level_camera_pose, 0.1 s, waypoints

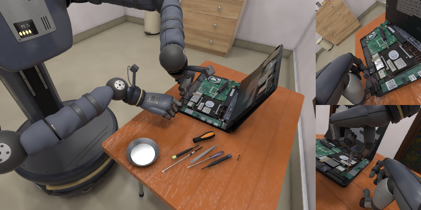R 66 458 465, 47 85 24, 87 -38 -32, 17, tips 17 24 106, 17 69 107, 7 43 74, -10 40 66, -21 39 60. L 121 415 525, 6 100 1, -47 4 -88, 1, tips 17 -34 106, 19 -55 108, 7 -45 62, -10 -43 56, -22 -42 51. Camera 1003, 2 68 74, 100 -3 0
R517615366547585524587462468017t500500500i500500500m500500500r500500500l500500500 L530604381506600501453504412001t500500500i500500500m500500500r500500500l500500500

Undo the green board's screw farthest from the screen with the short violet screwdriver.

R517615366546585524587462468018 L530604381504600503477504403000t501484492i504517488m500501501r500501500
